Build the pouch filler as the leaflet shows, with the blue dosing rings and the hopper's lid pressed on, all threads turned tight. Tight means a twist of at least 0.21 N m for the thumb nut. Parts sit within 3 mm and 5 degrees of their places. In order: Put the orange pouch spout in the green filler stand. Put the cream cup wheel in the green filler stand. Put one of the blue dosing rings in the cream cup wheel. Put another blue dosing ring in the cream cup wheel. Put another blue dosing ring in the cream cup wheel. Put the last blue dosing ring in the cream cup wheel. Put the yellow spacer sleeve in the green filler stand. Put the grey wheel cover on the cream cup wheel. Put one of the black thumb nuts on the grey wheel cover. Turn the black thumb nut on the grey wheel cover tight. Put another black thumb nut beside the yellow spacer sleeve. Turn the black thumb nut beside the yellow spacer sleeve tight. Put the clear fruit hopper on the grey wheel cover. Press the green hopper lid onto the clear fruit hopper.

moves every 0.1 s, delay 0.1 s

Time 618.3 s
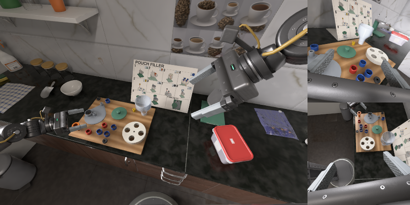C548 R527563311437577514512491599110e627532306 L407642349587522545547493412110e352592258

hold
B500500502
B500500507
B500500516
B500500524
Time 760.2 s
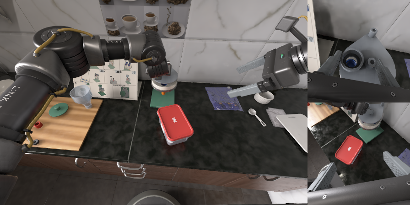C548 R562563328450577540554491584110e649534278 L508600394508564577599500489077e444540329

L502499502
L500500502
L499500500
hold
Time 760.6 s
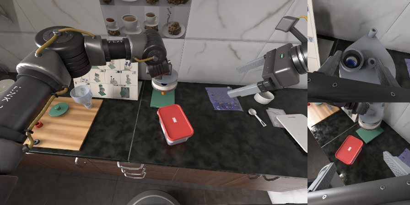C548 R562563328450577540554491584110e649534278 L509600394508564576599500489077e444541329

hold
hold
L500503500
L500507499
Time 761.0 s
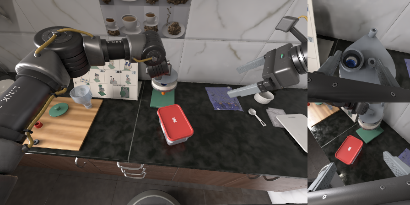C548 R562563328450577540554491584110e649534278 L508600394509564577599500489077e443541329

L500511499
L500512499
L500511500
L500508499
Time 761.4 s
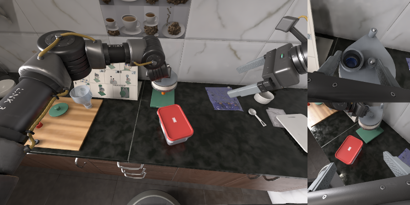C548 R562563328450577540554491584110e649534278 L508604394509564577599500489077e443543329

hold
L500501499
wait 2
L500501500500500500510
hold
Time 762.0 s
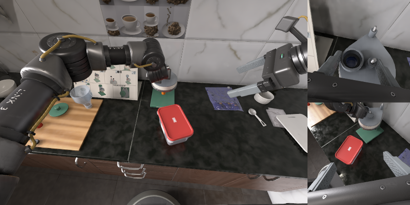C548 R562563328450577540554491584110e649534278 L508605394509564576599500489077e443544329

hold
L499500500501500500500
hold
hold
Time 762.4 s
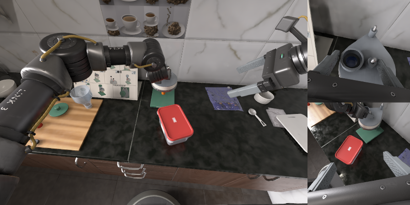C548 R562563328450577540554491584110e649534278 L508606394509564577599500489087e443544329

L500499500
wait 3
L500486500
L497472500500500500460
L484460501500498500460
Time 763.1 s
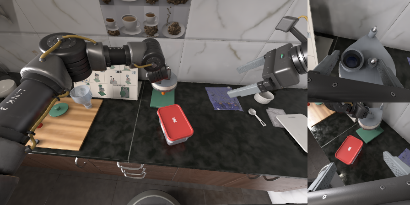C548 R562563328450577540554491584110e649534278 L508605394509564577599500489087e443544329

L468462501500495500460
L450472503500493500467e468472496
L441485502500492500500e464474495
L435496502500491500500e463475493
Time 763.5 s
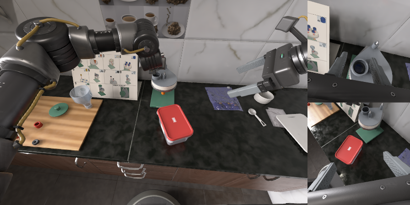C548 R562563328450577540554491584110e649534278 L498591394505563577600500494047e436534329

L435502500499490500500e462484493
L435504499499490500500e460489492
L436505498499490501500e463489491
L434505497500490501500e463490489
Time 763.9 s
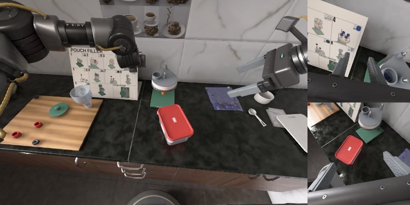C548 R562563328450577540554491584110e649534278 L474590395496564577600499506042e421527326

L434505496500490500500e462495489
L435506494500489500500e460501488
L436506494500489500500e461502487
L436506493500489500500
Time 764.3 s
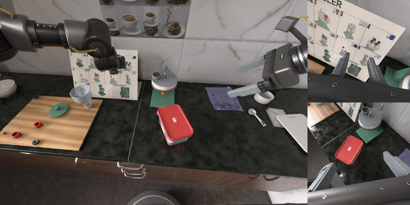C548 R562563328450577540554491584110e649534278 L446593393484564576598500521042e403525320

L436505492500490500500
L437506490499490500500
L436506489499489500500
L436506487500489500500
